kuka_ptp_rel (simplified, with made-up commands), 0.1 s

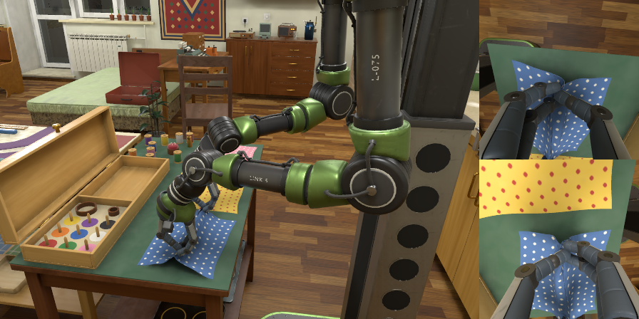R joints -33 -13 100 -27 -55 -136, 394 -67 812, 0 0 -100, -100 3 0, 0, tips 0 8 139, 12 15 144, -12 16 144. L joints -20 -17 103 -15 -48 -156, 401 128 812, 0 0 -100, 100 -3 0, 0, tips 0 1 139, 12 -7 142, -12 5 144. Torso joints 726. Base. Camera 173 804 1371, 11 -90 -42, -99 -13 1

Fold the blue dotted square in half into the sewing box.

R: PTP_REL {A1 0.14, A2 -0.06, A3 1.85, A4 0.71, A5 -1.42, A6 -1.29}
L: PTP_REL {A1 0.13, A2 -0.13, A3 1.86, A4 0.43, A5 -1.64, A6 -0.71}
